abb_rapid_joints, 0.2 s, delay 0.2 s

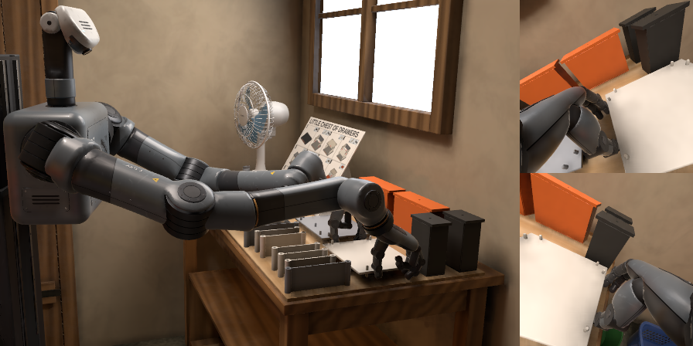R joints 62 29 -43 51 56 -55 22, 795 -162 786, -3 19 -98, 99 12 0, 50, tips 16 14 124, 27 80 125, 6 80 125, -13 40 67. L joints 54 17 -41 68 17 -76 71, 740 53 786, 6 -17 -98, -93 -37 1, 50, tips 16 -14 124, 27 -80 125, 6 -81 124, -13 -40 67. Torso joints 514. Base. Camera 416 -1319 1262, 7 98 -21, 100 -7 1
T_ROB_R: MoveAbsJ [62.3,29.4,-43.2,51.5,56.5,-54.6,22.5], vmax, fine, tool0;
T_ROB_R: g_MoveTo 49.9;
T_ROB_R: Set_thumb [16.2,13.6,123.5];
T_ROB_R: Set_index [26.6,80.2,124.8];
T_ROB_R: Set_middle [5.6,79.8,124.6];
T_ROB_R: Set_ring [-13.1,40.2,66.7];
T_ROB_L: MoveAbsJ [53.8,16.5,-41.0,68.3,17.3,-75.7,70.9], vmax, fine, tool0;
T_ROB_L: g_MoveTo 50.3;
T_ROB_L: Set_thumb [16.2,-13.7,123.6];
T_ROB_L: Set_index [26.6,-80.4,125.2];
T_ROB_L: Set_middle [5.6,-80.6,124.5];
T_ROB_L: Set_ring [-13.1,-40.3,66.6];
Set_torso [514.5];
Set_base [0.0,0.0,0.0];

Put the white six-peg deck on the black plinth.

T_ROB_R: MoveAbsJ [62.9,32.7,-44.5,60.3,56.3,-58.7,28.5], vmax, fine, tool0;
T_ROB_R: g_MoveTo 49.4;
T_ROB_R: Set_thumb [19.2,13.7,123.6];
T_ROB_R: Set_index [26.6,79.4,125.5];
T_ROB_R: Set_middle [5.6,78.9,124.4];
T_ROB_R: Set_ring [-13.2,40.2,66.8];
T_ROB_L: MoveAbsJ [53.2,19.6,-38.2,75.8,18.8,-80.9,69.1], vmax, fine, tool0;
T_ROB_L: Set_thumb [18.2,-13.7,123.6];
T_ROB_L: Set_index [26.6,-79.4,124.2];
T_ROB_L: Set_middle [5.6,-80.0,124.6];
T_ROB_L: Set_ring [-13.2,-40.2,66.7];
Set_base [0.1,0.0,0.0];
